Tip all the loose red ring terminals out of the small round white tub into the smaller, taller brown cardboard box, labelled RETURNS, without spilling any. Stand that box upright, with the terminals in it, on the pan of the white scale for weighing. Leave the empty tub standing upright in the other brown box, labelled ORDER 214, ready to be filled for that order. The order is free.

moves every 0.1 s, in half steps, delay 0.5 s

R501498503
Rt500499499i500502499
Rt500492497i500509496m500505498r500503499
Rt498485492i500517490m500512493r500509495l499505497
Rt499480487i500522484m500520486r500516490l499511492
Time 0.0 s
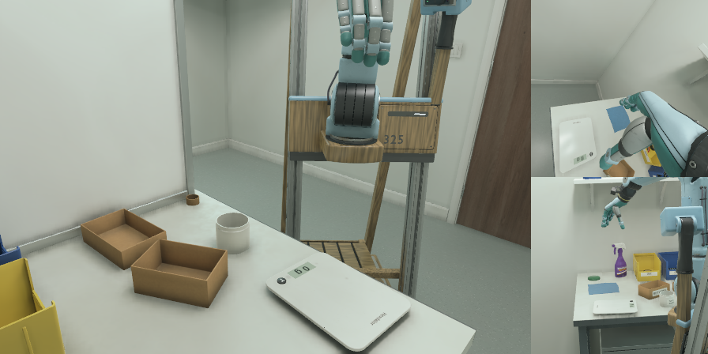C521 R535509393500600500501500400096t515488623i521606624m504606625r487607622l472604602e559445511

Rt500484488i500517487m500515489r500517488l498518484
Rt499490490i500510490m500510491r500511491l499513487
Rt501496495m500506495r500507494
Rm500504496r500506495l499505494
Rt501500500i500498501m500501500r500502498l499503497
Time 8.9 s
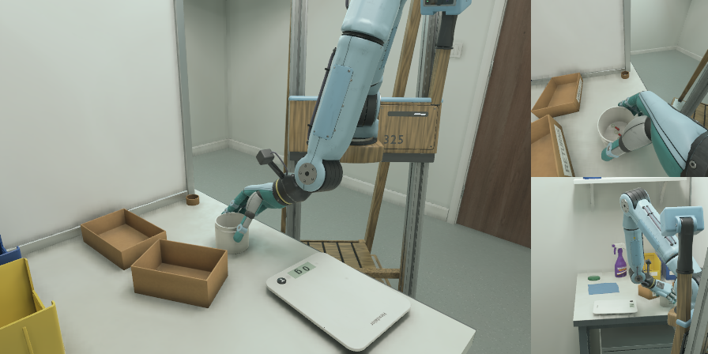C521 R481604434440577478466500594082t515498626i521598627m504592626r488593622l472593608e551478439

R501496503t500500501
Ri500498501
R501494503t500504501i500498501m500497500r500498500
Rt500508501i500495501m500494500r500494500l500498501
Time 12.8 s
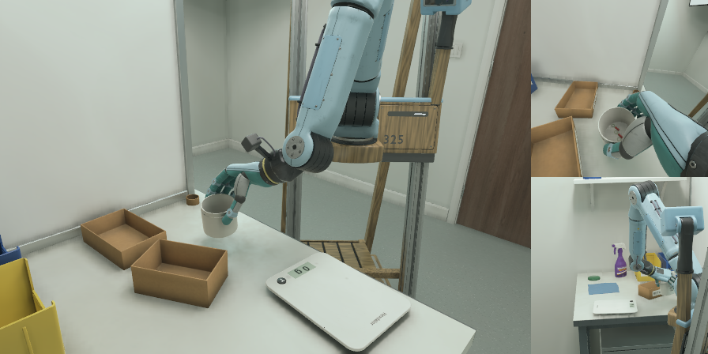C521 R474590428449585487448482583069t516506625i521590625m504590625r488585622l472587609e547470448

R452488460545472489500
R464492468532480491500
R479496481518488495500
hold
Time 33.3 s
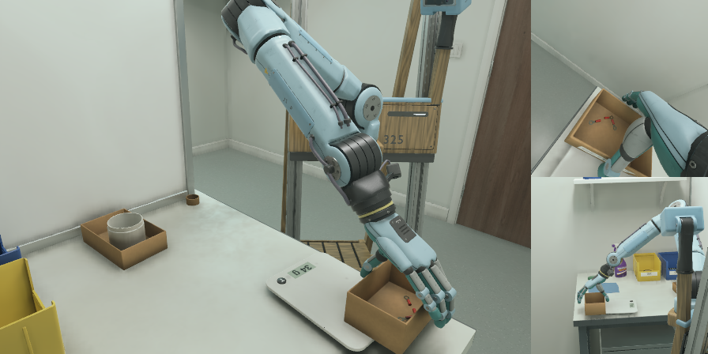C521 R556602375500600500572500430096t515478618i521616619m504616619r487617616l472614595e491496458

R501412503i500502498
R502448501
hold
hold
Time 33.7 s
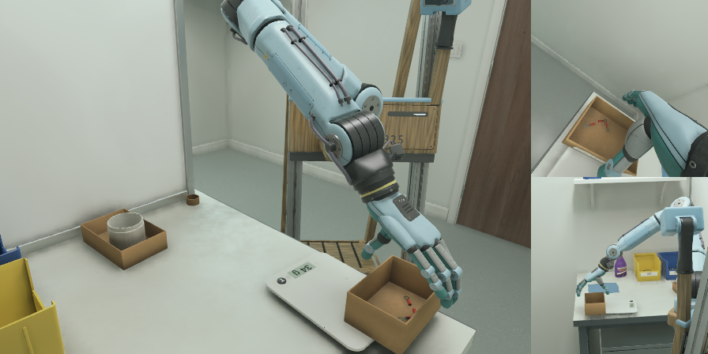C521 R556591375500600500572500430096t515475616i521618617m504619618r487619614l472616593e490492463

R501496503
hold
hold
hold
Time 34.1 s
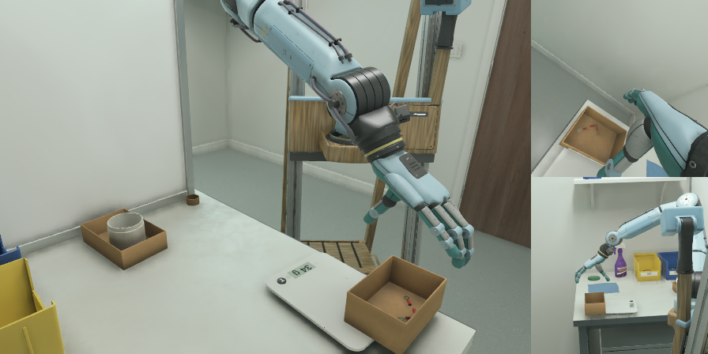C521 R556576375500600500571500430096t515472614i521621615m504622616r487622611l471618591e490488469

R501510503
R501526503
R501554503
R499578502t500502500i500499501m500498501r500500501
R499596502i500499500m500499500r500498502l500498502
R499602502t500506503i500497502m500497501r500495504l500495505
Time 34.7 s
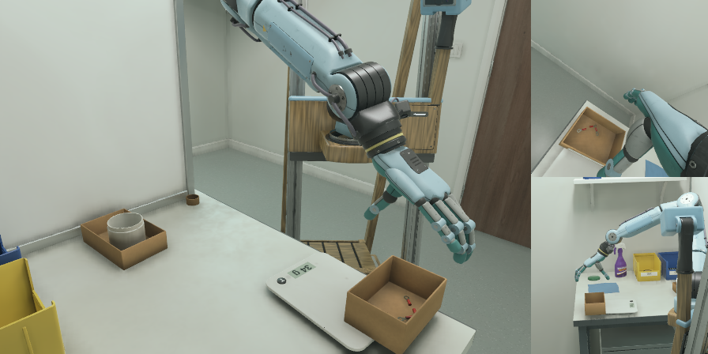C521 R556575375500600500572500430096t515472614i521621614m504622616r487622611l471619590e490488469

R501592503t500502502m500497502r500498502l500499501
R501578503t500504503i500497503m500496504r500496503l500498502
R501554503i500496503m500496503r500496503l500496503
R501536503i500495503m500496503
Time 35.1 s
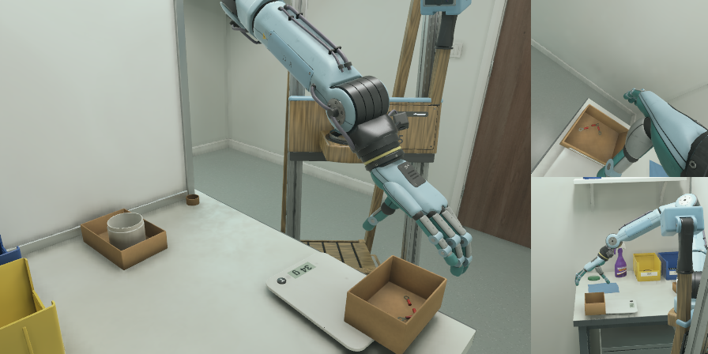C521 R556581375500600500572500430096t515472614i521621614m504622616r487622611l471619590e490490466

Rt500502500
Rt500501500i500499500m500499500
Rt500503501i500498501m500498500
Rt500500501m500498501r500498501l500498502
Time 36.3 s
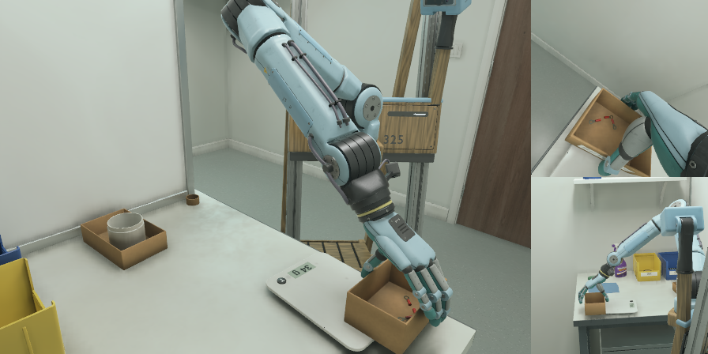C521 R556602375500600500572500430096t515482620i521609622m504609623r487610620l471607600e491496458

Rt500507502m500499500
Ri500494502
Rt500508502i500496501
hold
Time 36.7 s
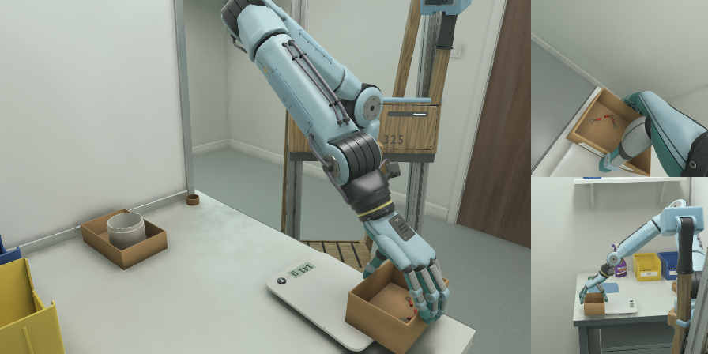C521 R556601375500600500572500430096t515486622i521606623m504603625r487601622l472600605e491496458

hold
R499494504
R496486505
R486476510e480500525
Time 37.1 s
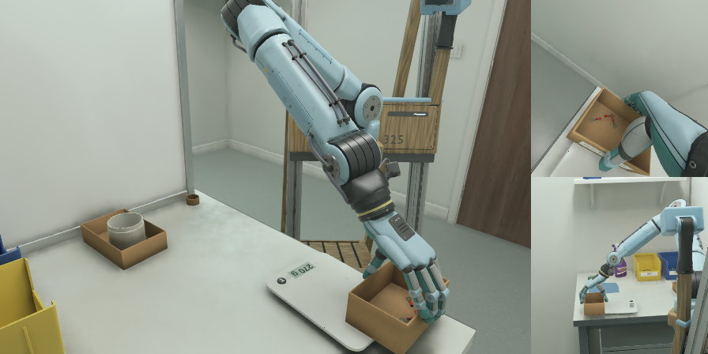C521 R556601375500600500572500430096t515486622i521607624m504603625r487601622l472600605e491496458

R474466517
R456466526500502500500t498507502i500496502r500498501
R444470533500504500500t498508502m500499500
R436484538t498514504i500490503m500494500l500499501
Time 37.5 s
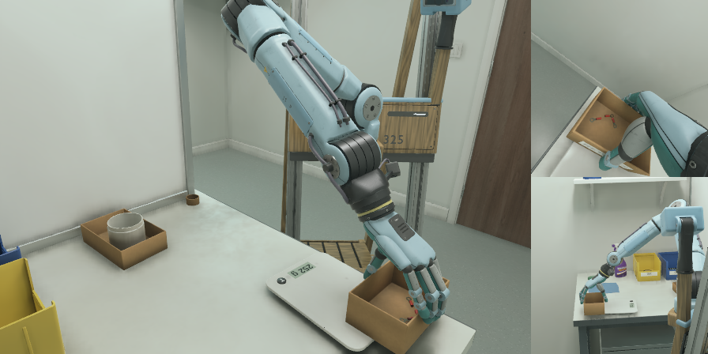C521 R556601375500600500572500430096t515487622i521606623m504603625r487601621l472600604e491496458

R433496540500504500500t499515504i500488504r501499500
R437510539500504500500m500496500
R446518533500504500500i500491503l500501500
R461524525t501516504r500499500l500501499
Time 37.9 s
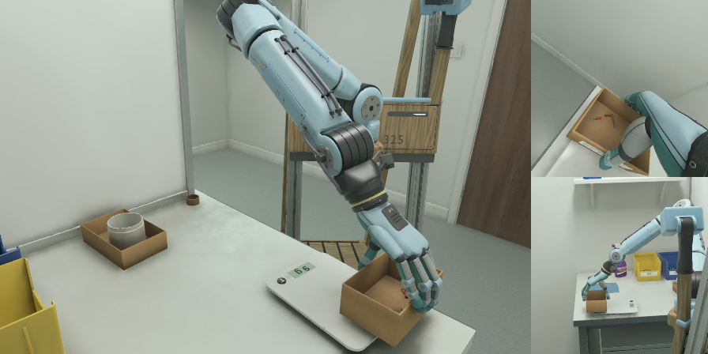C521 R552597378500600500571500430096t515487622i521606624m504603625r487601622l472600605e487495463

R476526518
R486520510l499499501
R494514506t500512503i499493502m500498500l499499501
Rt500504501i500498501m500499500l499500500
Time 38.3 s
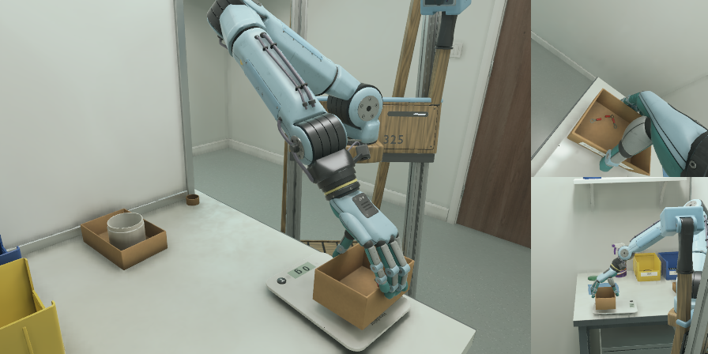C521 R542596383500600500570500428096t514486622i521607624m504601625r488601622l472600605e481496473

Rt499500500i501500500m500501500r500501500l501501500
Rt499500500i500501500l501502499
Rt499500500m500502500r500502500
Rt500501500i500501499m500502500r500502500l500502499
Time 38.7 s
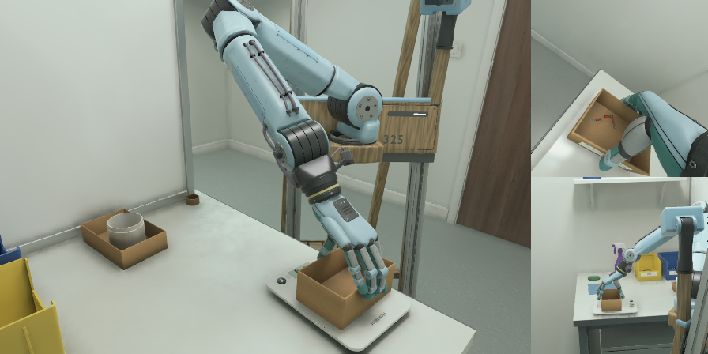C521 R536600387500600500569500428096t515486622i521607624m504600625r488601622l473599605e478498476

Rt500499498i500503498m500504500r500504500l500502499
Rt501494496i500507495m500509498r500509497l499506497
Rt505490493i500508495m500513494r500511495l500507495
Rt504493496i500505497r500510495l499510493
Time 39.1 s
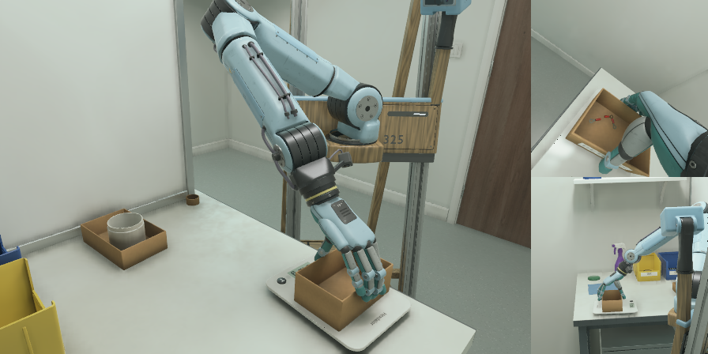C521 R536601387500600500569500428096t514483621i521608623m504601625r488601622l473600605e477499476

Rt501499500
Rt500503502i500499500r500503498
Rt497503501
Rl500503498
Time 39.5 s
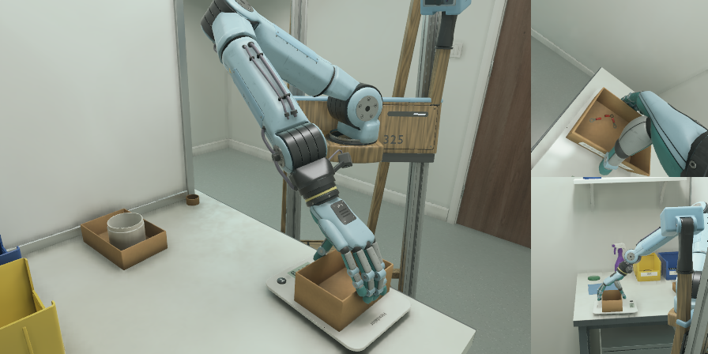C521 R536601387500600500569500428096t514481619i521611621m504606625r488606621l473603603e477499476

Rt498501500
hold
hold
R502488501t499498499i500502499m500501499r500502499l500501499
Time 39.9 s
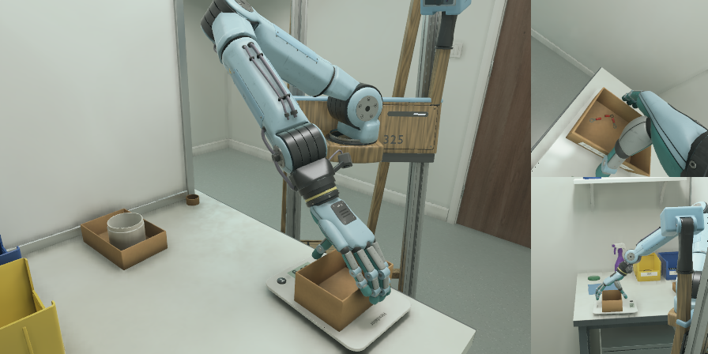C521 R536601387500600500569500428096t517476618i521616618m504616619r488616616l472611598e477499476

R502474501t500498499i500503499m500502499l500502498
R502442501t499497498i500503498m500503498r500503498
R501412503t500498499m500502499l499502498e501474536
R501386503t499497498i500502498m500503498r500503498l499502498e502466547
R501374503t501498499r500502499e503466549
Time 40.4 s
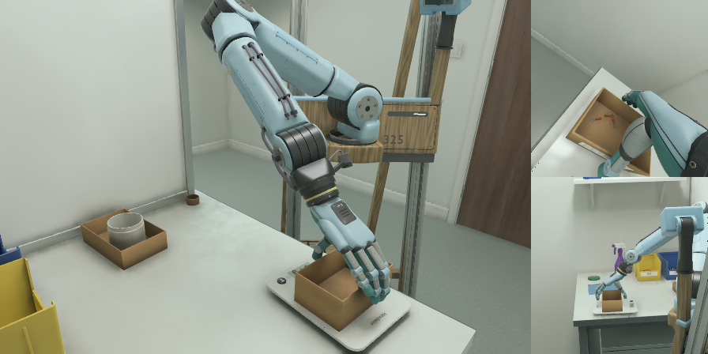C521 R536601387500600500569500428096t515478618i521615618m504616619r488616616l472614595e477499476

R501388503t501497498i500503498m500503498r500503498l500503498e506470542
R503412503e506476529
R503448503
R502474501
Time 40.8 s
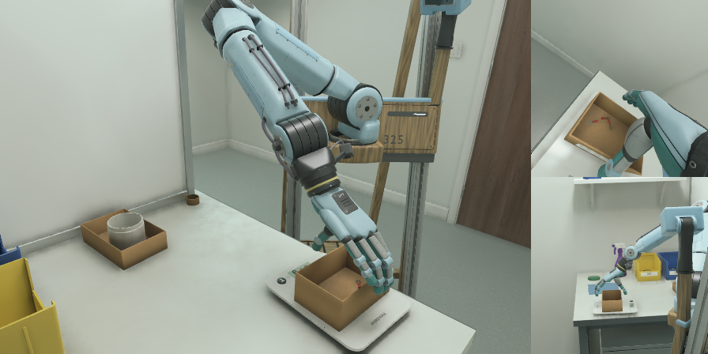C521 R536595387500600500569500428096t514475616i521618616m504619618r487619614l472616594e478496479

hold
hold
hold
hold
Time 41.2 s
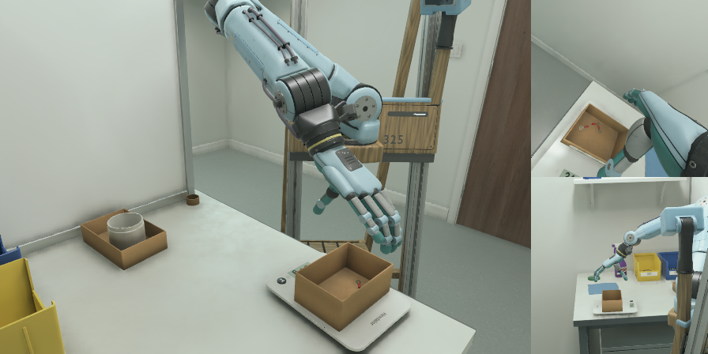C521 R536578387500600500569500428096t515473615i521620615m504622616r487622612l471618591e478491486

R501498503
hold
hold
hold
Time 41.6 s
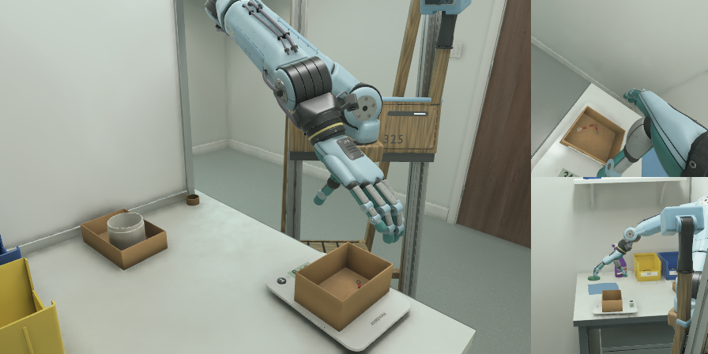C521 R536574387500600500569500428096t515472614i521621614m504622615r487623612l471619591e479490487

hold
hold
hold
hold
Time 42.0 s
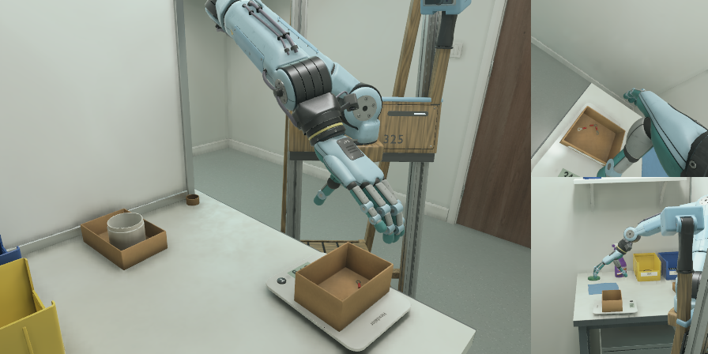C521 R536574387500600500569500428096t515472614i521621614m504622615r487623612l471619591e479490487

hold
hold
hold
hold
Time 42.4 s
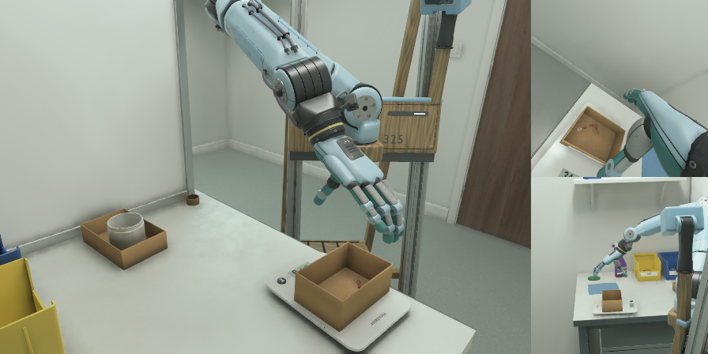C521 R536574387500600500569500428096t515472614i521621614m504622615r487623612l471619591e479490487

done
